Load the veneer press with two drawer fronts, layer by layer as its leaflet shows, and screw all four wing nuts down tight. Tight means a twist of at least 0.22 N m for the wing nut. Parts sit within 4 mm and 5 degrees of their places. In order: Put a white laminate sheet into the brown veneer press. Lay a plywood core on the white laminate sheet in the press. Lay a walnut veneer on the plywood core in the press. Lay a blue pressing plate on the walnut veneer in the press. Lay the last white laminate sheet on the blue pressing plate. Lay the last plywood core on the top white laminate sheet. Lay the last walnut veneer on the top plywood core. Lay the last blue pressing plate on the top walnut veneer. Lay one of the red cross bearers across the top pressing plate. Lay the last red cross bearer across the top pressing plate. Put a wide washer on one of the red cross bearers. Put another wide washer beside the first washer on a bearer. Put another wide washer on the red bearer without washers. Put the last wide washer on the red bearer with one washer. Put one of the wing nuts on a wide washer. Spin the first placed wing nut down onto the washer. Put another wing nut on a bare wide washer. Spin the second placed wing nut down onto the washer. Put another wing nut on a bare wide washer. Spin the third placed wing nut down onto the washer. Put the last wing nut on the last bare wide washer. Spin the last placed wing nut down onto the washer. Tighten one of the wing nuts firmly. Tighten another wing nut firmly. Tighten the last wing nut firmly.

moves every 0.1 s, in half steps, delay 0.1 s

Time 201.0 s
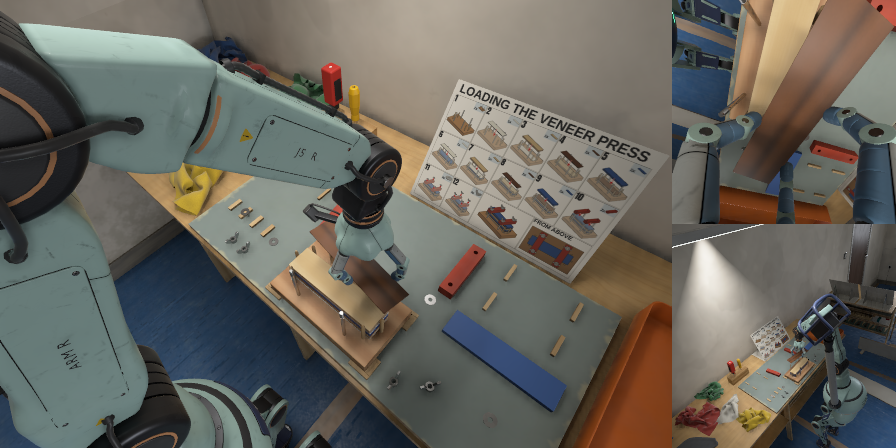C552 R499638335501600501576499565082t500463647i546531646m454531647e446522290

R451516497500478502500
R471524497
R490534500
R500542500
R502542500
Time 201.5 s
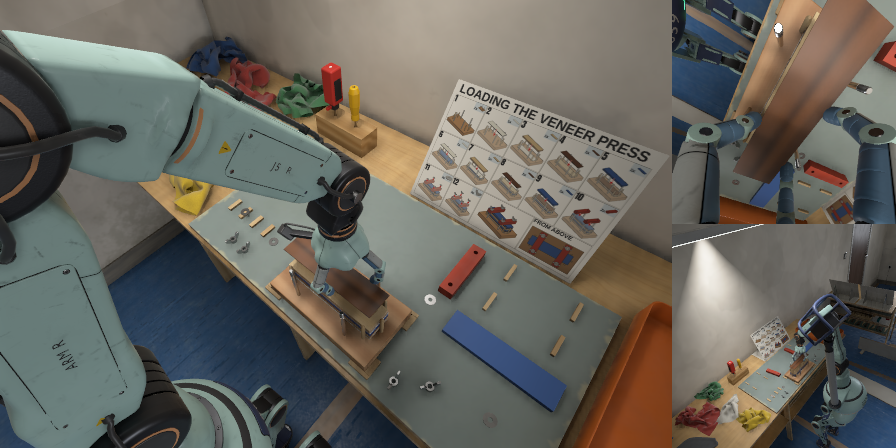C552 R492644334500600501569499572082t500463647i546531646m454531647e446521291

R500536500
R498526500
R500512500
R500504500
hold
